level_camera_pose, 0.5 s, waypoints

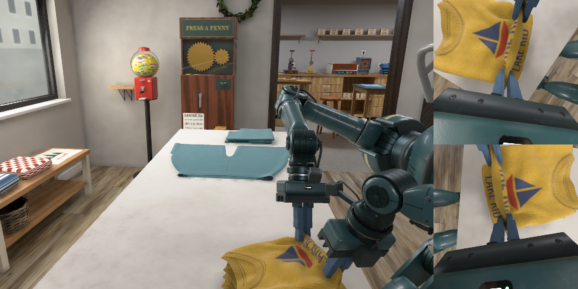R 195 392 642, -2 92 -39, -96 -13 -24, 7. L 220 392 522, -20 92 34, 96 13 23, 7. Base. Camera 1296, 0 27 96, 100 0 0
R549598410498592461404487476007 L555598380480592534596513523007 B500500500

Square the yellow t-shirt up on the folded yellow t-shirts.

R524559404482591464407472478004 L530559374467591525593528523005
